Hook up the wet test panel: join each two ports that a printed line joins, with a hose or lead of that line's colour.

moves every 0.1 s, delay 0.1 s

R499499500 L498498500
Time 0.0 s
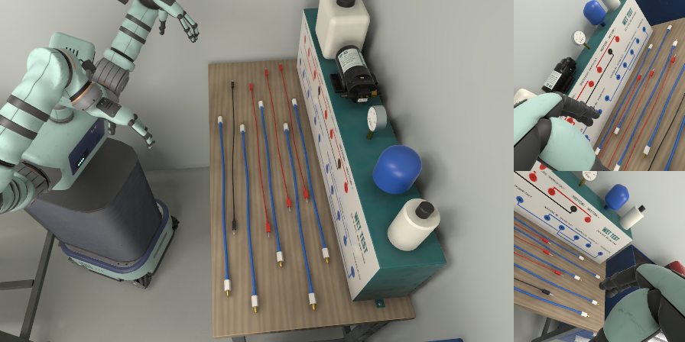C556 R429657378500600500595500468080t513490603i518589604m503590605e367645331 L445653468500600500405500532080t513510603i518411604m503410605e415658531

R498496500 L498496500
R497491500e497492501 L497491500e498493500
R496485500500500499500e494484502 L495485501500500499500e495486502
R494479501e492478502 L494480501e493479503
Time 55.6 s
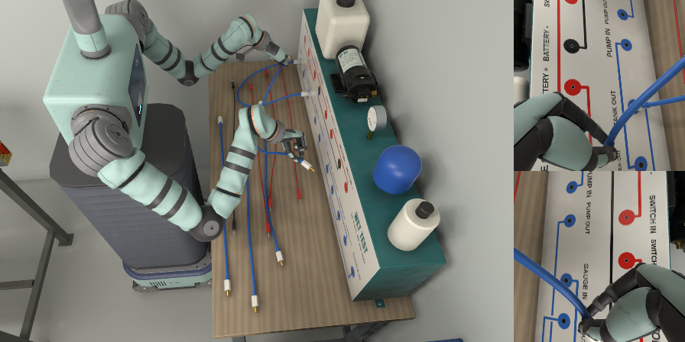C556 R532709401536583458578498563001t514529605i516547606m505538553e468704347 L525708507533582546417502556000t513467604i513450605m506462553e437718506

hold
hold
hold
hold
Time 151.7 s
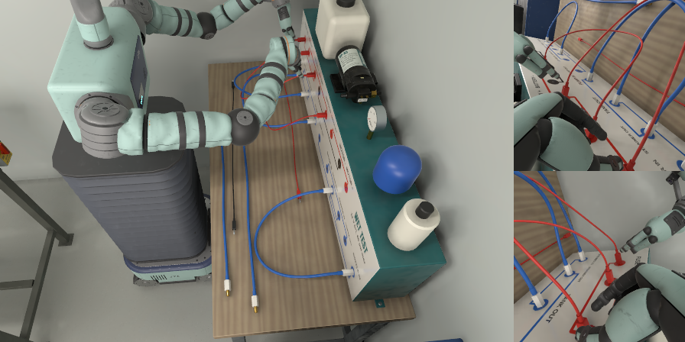C556 R534696480553585504492499600012t513522605i513557606m506536562e491664386 L530696529545586523491478597012t513478605i513443605m505464562e451692539

R464493469 L464493470e481511508
R464494469 L464493469e483509507
R472495476 L473495476
R486497488 L487497489
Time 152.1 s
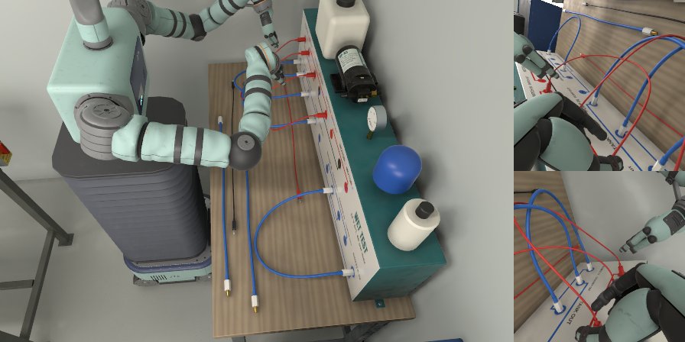C556 R519694468553585505492499600012t513522605i513557606m506536562e492665371 L516694517545586523491478597012t513478605i513443605m505464562e443696542

hold
hold
hold
R499498499
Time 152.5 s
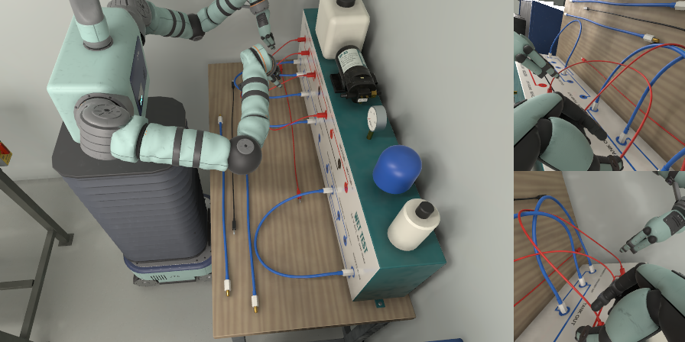C556 R519694467552585504492500600012t513522605i513557606m506536562e492665371 L515694517545587522492479597012t513478605i513443605m505464562e443696543

L498497498
L497497498
R499498499 L498497498
R499498499
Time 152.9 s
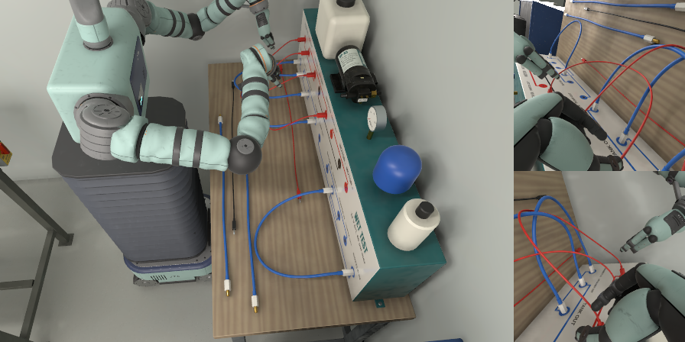C556 R519694467552585504492500600012t513522605i513557606m506536562e492665371 L515694516545586523492479597012t513478605i513443605m505464562e442695543

hold
hold
B498498500
B492490500
B484480500
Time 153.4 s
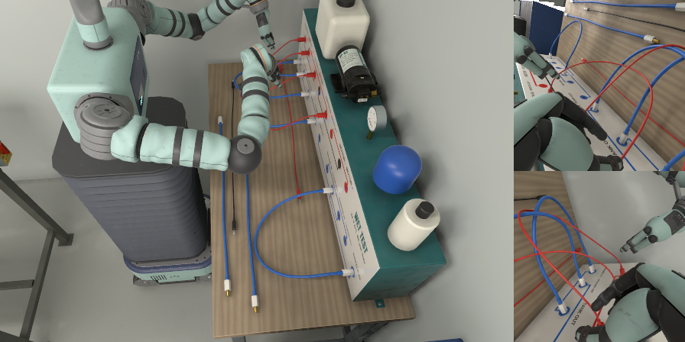C556 R519694467552585504492500600012t513522605i513557606m506536562e490665368 L515694516545587522492479597012t513478605i513443605m505464562e441695541

B477470500
B470462500
B465457500
L498497498500500500500 B463454500
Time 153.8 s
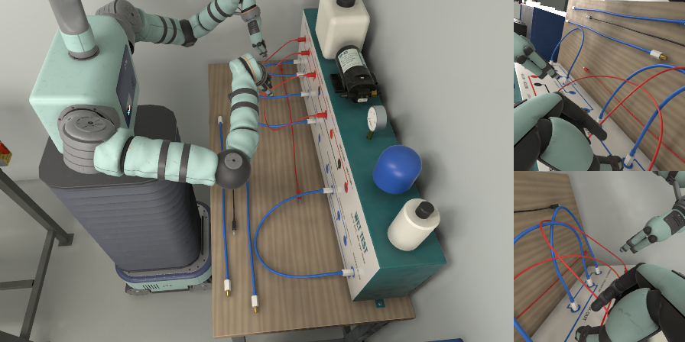C556 R508694451552585504492500600012t513522605i513557606m506536562e479665351 L504693500545587523492479597012t513478605i513443605m505464562e430695524

B463453500
B465455500
B468460500
B473467500
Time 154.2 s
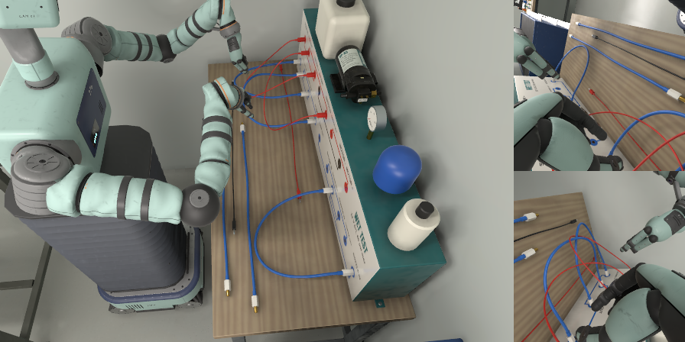C556 R493694429552585504492500600012t513522605i513557606m506536562e465665331 L489693478545587522492479597012t513478605i513443605m505464562e416695503

B480476500
L500501503 B488485500
hold
hold
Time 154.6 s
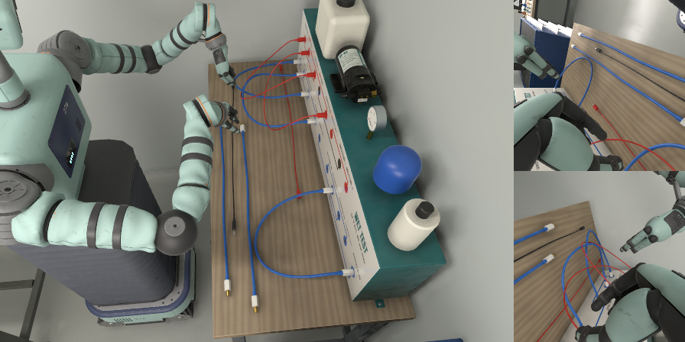C556 R486693418552585505492499600012t513522605i513557606m506536562e459665323 L482693468545586523492479597012t513478605i513443605m505464562e410695495

hold
hold
hold
hold
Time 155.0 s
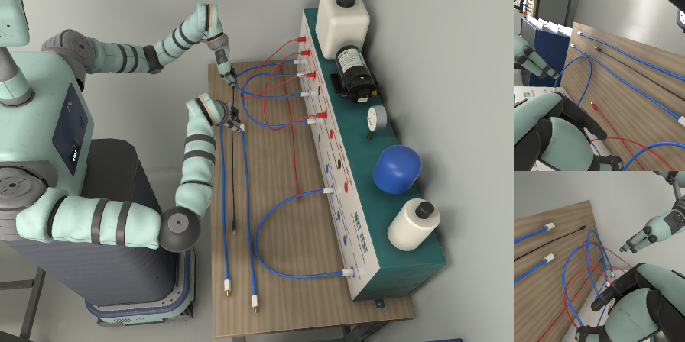C556 R487694421552585504492500600012t513522605i513557606m506536562e460665323 L483694470544587522492479598012t513478605i513443605m505464562e410695496

hold
hold
hold
hold
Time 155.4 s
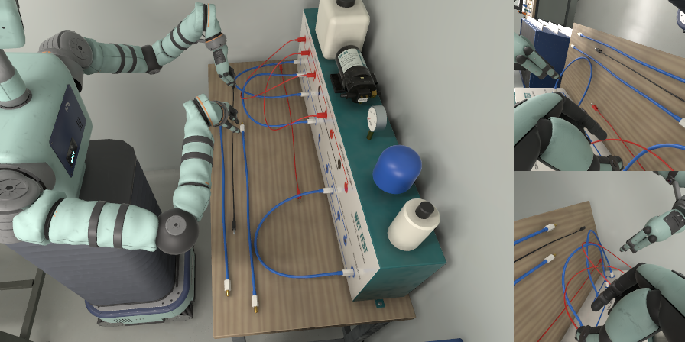C556 R487694420552585504492500600012t513522605i513557606m506536562e460665323 L483694469545587522492479597012t513478605i513443605m505464562e410695495

R501504481500508499500 L499504497500493498500t500499500i500501500
R502509463500515499500 L500509495499485497500
R503511458500517499500 L501510494499483496500
R503512458500518499500 L501511494500483496500e494520483
